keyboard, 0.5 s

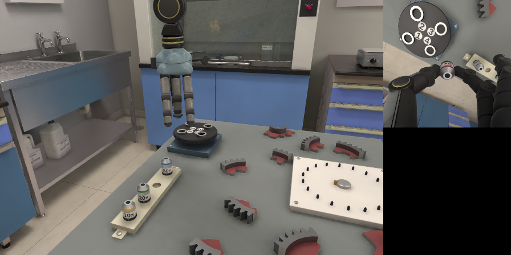R -52 262 772, 1 100 0, 11 0 -99, 21, tips 0 -23 175, 30 97 176, 0 21 178, -30 94 176. Camera 428, -1 39 92, 100 3 0

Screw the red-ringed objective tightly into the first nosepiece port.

> d25 f4 w87 q43 x15
